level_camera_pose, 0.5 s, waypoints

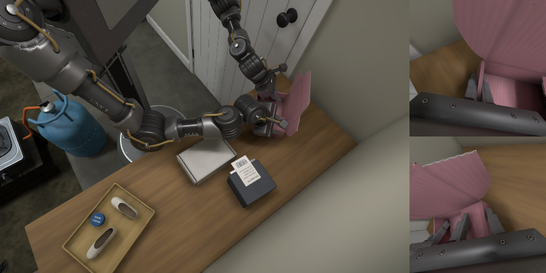R 280 699 365, 66 74 12, -22 35 -91, 39. L 324 744 521, 68 71 -17, -23 0 -97, 6. Base. Camera 767, 2 91 42, 100 -2 0
R570675341566574512478535409039 L581686380568571483477500403006 B500500500

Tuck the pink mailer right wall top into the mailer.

R572684341556582489476503403029 L581687380569570482475499403006
